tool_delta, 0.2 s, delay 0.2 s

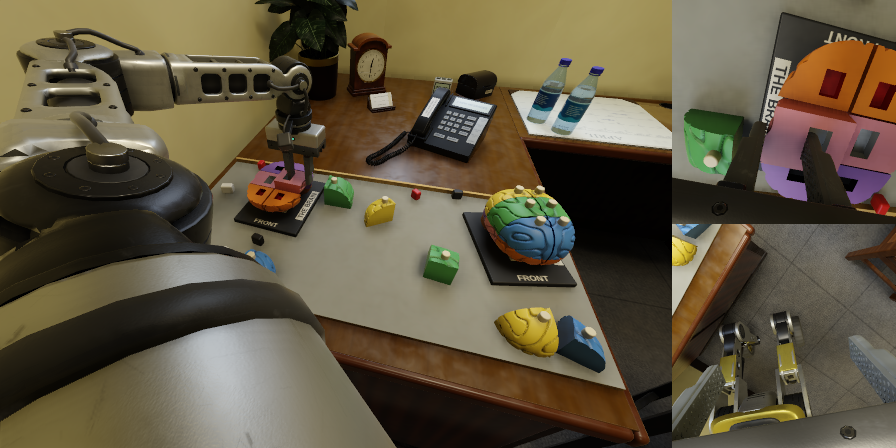R 307 128 -64, 0 100 0, 58 0 -81, 110. L -82 380 534, -1 100 0, -95 -1 32, 32. Base. Head 54 45. Camera 1231, 0 71 71, 100 0 0

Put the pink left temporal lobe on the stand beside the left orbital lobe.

R500500500 L500500509500500500469 B500500500
